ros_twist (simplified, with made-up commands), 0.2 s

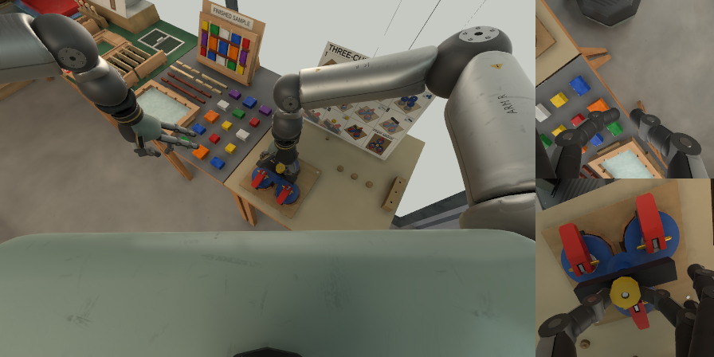R 448 -51 112, 1 0 -100, 75 66 1, 25, tips 0 -22 144, 23 77 145, 0 21 145, -23 78 145. L 446 311 222, 0 0 -100, -30 95 0, 10, tips 0 15 145, 23 -102 129, 0 -13 146, -23 -102 129. Base. Camera 117 0 729, 42 0 -91, -1 -100 0

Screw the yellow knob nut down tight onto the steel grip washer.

right_twist: {linear: {x: -0.001, y: 0.000, z: 0.002}, angular: {x: -0.02, y: 0.00, z: -0.82}}
right_gripper: {position: 0.010}
right_thumb: {thumb_x: 0.000, thumb_y: 0.000, thumb_z: 0.000}
right_index: {index_x: 0.000, index_y: 0.000, index_z: 0.000}
right_middle: {middle_x: 0.000, middle_y: 0.000, middle_z: 0.000}
right_ring: {ring_x: 0.000, ring_y: 0.000, ring_z: 0.000}
left_twist: {linear: {x: 0.000, y: 0.000, z: 0.000}, angular: {x: 0.00, y: 0.00, z: 0.00}}
left_gripper: {position: 0.010}
left_thumb: {thumb_x: 0.000, thumb_y: 0.000, thumb_z: 0.000}
left_index: {index_x: 0.000, index_y: 0.000, index_z: 0.000}
left_middle: {middle_x: 0.000, middle_y: 0.000, middle_z: 0.000}
left_ring: {ring_x: 0.000, ring_y: 0.000, ring_z: 0.000}
cmd_vel: {linear: {x: 0.000, y: 0.000}, angular: {z: 0.00}}
